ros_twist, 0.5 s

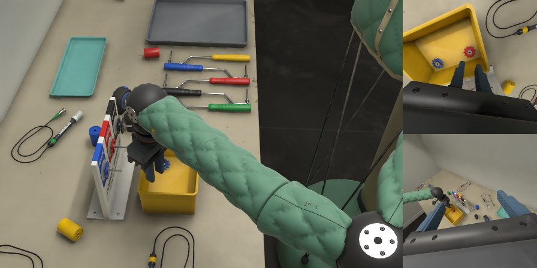R 622 -269 1368, 74 53 -40, 57 -82 -3, 110. L 740 171 918, 0 0 -100, 74 67 1, 22. Camera 782 883 1762, -15 -69 -71, -98 21 0

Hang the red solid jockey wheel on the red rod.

right_twist: {linear: {x: 0.000, y: 0.000, z: 0.000}, angular: {x: 0.00, y: 0.00, z: 0.00}}
right_gripper: {position: 0.110}
left_twist: {linear: {x: 0.002, y: 0.001, z: -0.143}, angular: {x: 0.00, y: 0.00, z: 0.00}}
left_gripper: {position: 0.022}
